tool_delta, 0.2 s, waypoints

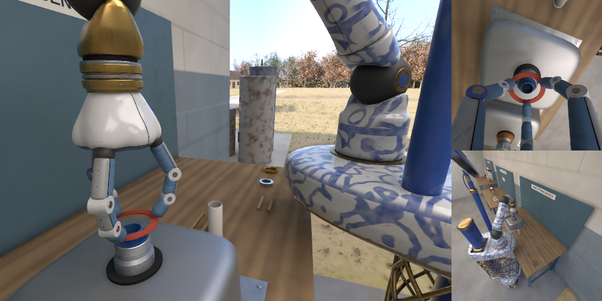R -121 155 264, 0 100 0, 87 0 -50, 51, tips 0 -31 147, 30 17 147, -30 17 147. Base. Camera 349, 0 27 96, 100 0 0

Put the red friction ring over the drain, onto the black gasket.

R499501518500500500485t500506498i493496498m508495497 B500500500
